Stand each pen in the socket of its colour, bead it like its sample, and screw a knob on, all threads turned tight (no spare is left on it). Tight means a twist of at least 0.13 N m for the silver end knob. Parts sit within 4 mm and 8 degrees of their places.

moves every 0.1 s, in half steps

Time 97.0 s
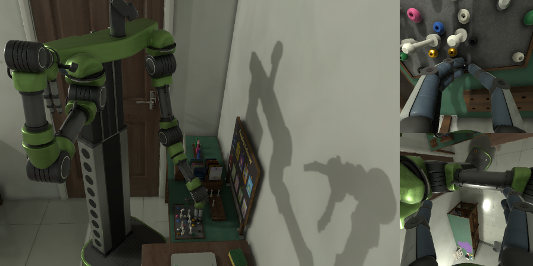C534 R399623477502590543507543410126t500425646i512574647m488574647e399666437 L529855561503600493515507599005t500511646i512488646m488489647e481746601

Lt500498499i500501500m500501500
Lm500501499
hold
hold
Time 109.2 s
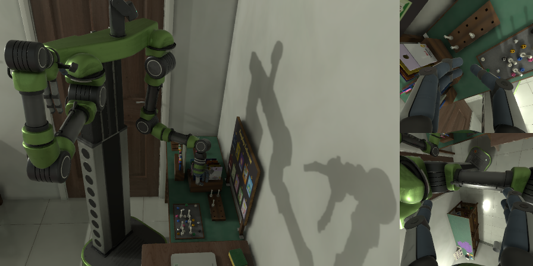C534 R399623477502590543507543410126t500425646i512574647m488574647e399666437 L531813585524596513453524415013t500516646i512485647m488485647e447748630

L474552363481424529500
L479550361482422527500
L488548360483422525500
L499546360482420523500
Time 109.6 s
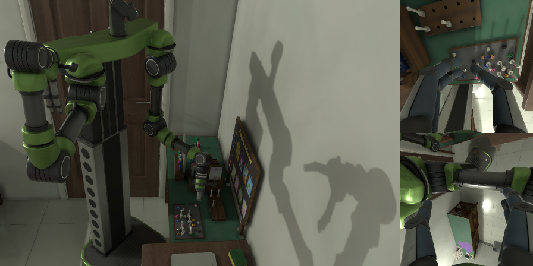C534 R399623477502590543507543410126t500425646i512574647m488574647e399666437 L528821563504599512490512401013t500516646i512485647m488485647e458749627

L510544361483420519500
L521544365483422514500
L530546376485428509500
L526554409489446506500
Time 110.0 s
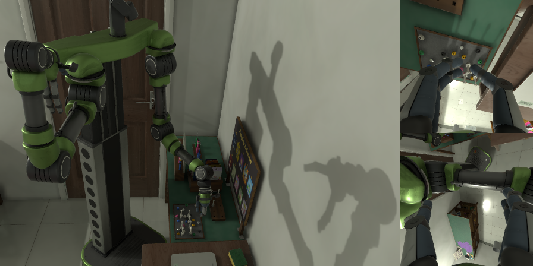C534 R399623477502590543507543410126t500425646i512574647m488574647e399666437 L530829543493600504530506405013t500516646i512485647m488485647e469749618

L517556444
L508544475496484500500
hold
hold
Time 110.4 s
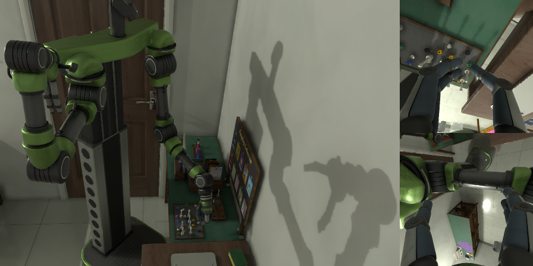C534 R399623477502590543507543410126t500425646i512574647m488574647e399666437 L532835537492600501539504408013t500516646i512485647m488485647e474749612

L501502503
hold
hold
L500510500
L499524497
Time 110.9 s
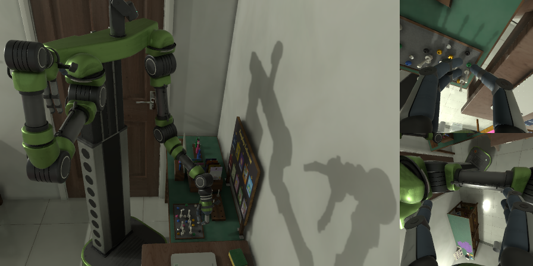C534 R399623477502590543507543410126t500425646i512574647m488574647e399666437 L532836537492600501540504408013t500516646i512485647m488485647e474749612

L497540497
L498552499
L499560502
L499560502
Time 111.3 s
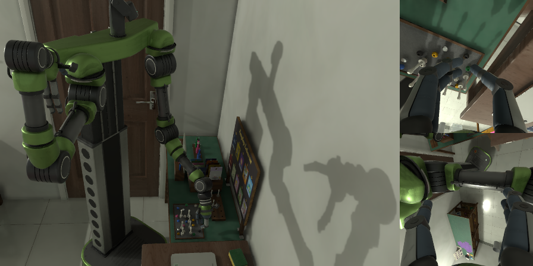C534 R399623477502590543507543410126t500425646i512574647m488574647e399666437 L532843537492600501540504408013t500516646i512485647m488485647e477748609

L499556502
L499550502
L499546502
L501540503
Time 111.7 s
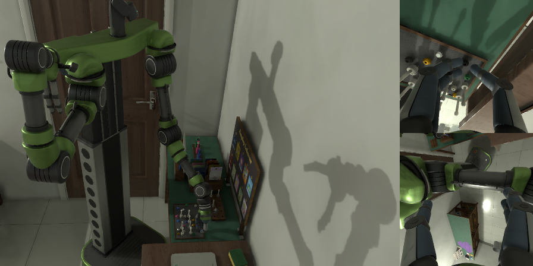C534 R399623477502590543507543410126t500425646i512574647m488574647e399666437 L532852537492600501540504408013t500516646i512485647m488485647e481746605

L498526504
hold
L498504504
hold
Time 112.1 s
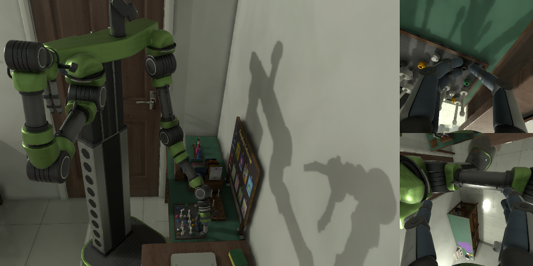C534 R399623477502590543507543410126t500425646i512574647m488574647e399666437 L532855536492600500540504408013t500515646i512485647m488485647e483746602

hold
hold
Lt500496500i500504500m500505500
Lt500495500i500505500
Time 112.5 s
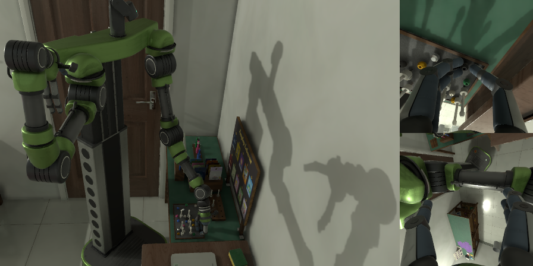C534 R399623477502590543507543410126t500425646i512574647m488574647e399666437 L532855536492600500540503408010t500514646i512487647m488487647e483746602

Lt500495500i500505500m500506500
Lt500494500i500505500m500506500
Lt500498500i500505500m500506500
Lt500497498i500501499m500502499
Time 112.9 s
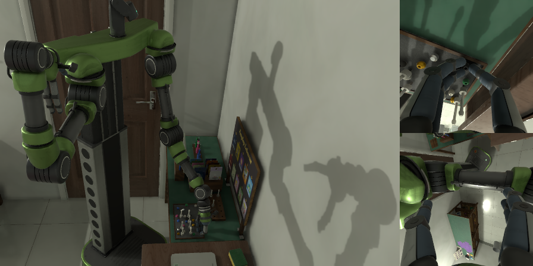C534 R399623477502590543507543410126t500425646i512574647m488574647e399666437 L532855536492600500540503408005t500513647i512491647m488492648e483746602

L497500507t500497498
L498482506
L498458506m500500499
L498424504
